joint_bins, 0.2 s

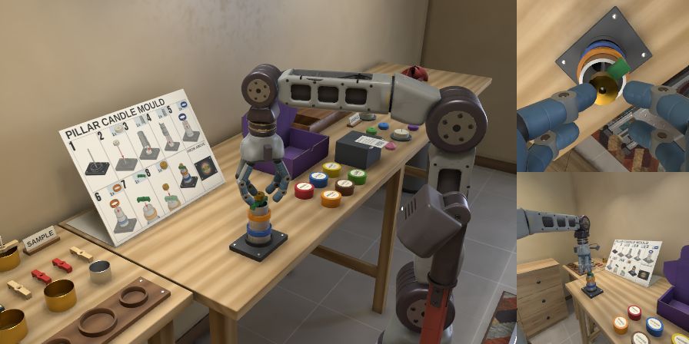R joints -21 -5 95 0 89 150, 640 138 148, 1 0 -100, -62 -78 -1, 19, tips 17 -12 144, 18 23 144, -18 29 146, -18 -28 147. Torso joints 34. Base. Camera 55 976 695, 52 -74 -43, -82 -58 0

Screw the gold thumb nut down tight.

128 128 128 128 128 128 101 129 116 128 128 131 128 128 129 128 128 128 128 128 128 128 128
